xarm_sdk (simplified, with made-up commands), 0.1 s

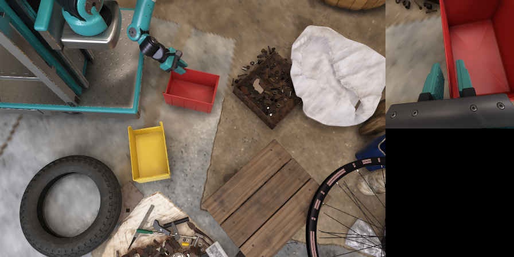R 514 -40 120, 75 -16 -64, -18 -98 3, 24. Camera 579 -689 1229, 0 31 -95, 100 5 1
arm.set_servo_cartesian([513.7, -40.1, 120.2, 177.2, -49.9, -8.3])
arm.set_gripper_position(215)

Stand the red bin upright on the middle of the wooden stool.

arm.set_servo_cartesian([514.9, -40.4, 117.4, 177.2, -49.8, -8.3])
